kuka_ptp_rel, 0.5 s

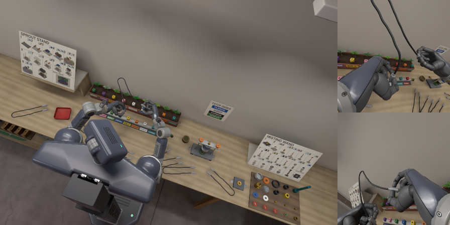R joints 25 19 -26 118 59 -57 45, 487 -27 358, 13 98 -16, 98 -11 15, 2, tips 20 34 107, 20 58 109, 6 45 63, -11 43 56, -22 42 51. L joints 52 41 -54 130 56 -83 74, 420 62 312, 2 -82 -57, -99 -11 13, 0, tips 17 -35 105, 19 -56 108, 7 -44 63, -10 -41 57, -22 -41 52. Torso joints 567. Base. Camera -191 -245 1471, 53 3 -85, 29 -95 15

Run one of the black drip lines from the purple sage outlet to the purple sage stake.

R: PTP_REL {A1 -0.54, A2 -25.34, A3 -1.58, A4 -8.31, A5 16.28, A6 21.07, A7 -32.71}
R: GRIP(0.0)
R: SET_thumb({thumb_x -0.2, thumb_y -0.5, thumb_z 0.6})
R: SET_index({index_x 0.5, index_y -0.1, index_z 0.1})
L: PTP_REL {A1 -11.89, A2 28.40, A3 15.83, A4 -0.49, A5 7.72, A6 -10.45, A7 23.19}
L: GRIP(0.0)
L: SET_middle({middle_x 0.0, middle_y -1.0, middle_z -0.6})
L: SET_ring({ring_x 0.2, ring_y -0.9, ring_z -0.4})
